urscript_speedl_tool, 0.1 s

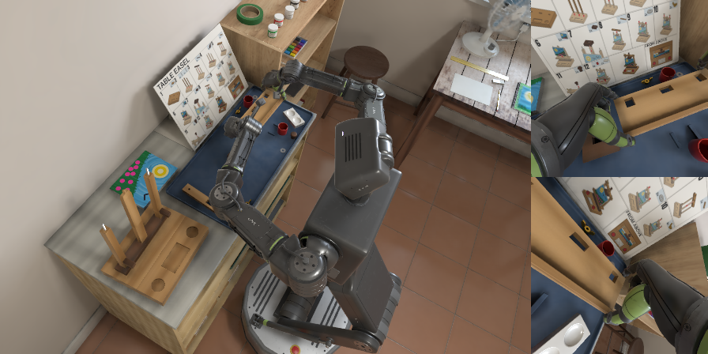R 152 1204 1183, 26 94 20, -85 12 51, 58, tips 15 -2 124, 15 96 126, 7 45 63, -10 41 57, -22 41 51. L 29 1204 975, 33 88 33, 85 -12 -51, 58, tips 15 2 125, 15 -97 126, 6 -45 63, -10 -41 57, -22 -41 52. Base. Camera 1276, 8 84 54, 100 -10 0

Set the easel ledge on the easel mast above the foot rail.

speedl(in_tool([0.009, -0.002, -0.024, 0.00, 0.00, 0.00]), a=5) # right
rq_move(141) # right
set_thumb([0.000, 0.000, 0.000]) # right
set_index([0.000, 0.000, 0.000]) # right
set_middle([0.000, 0.000, 0.000]) # right
set_ring([0.000, 0.000, 0.000]) # right
set_little([0.000, 0.000, 0.000]) # right
speedl(in_tool([-0.004, 0.002, -0.018, 0.00, 0.00, 0.00]), a=5) # left
rq_move(141) # left
set_thumb([0.000, 0.000, 0.000]) # left
set_index([0.000, 0.000, 0.000]) # left
set_middle([0.000, 0.000, 0.000]) # left
set_ring([0.000, 0.000, 0.000]) # left
set_little([0.000, 0.000, 0.000]) # left
set_base([0.000, 0.000, 0.00])
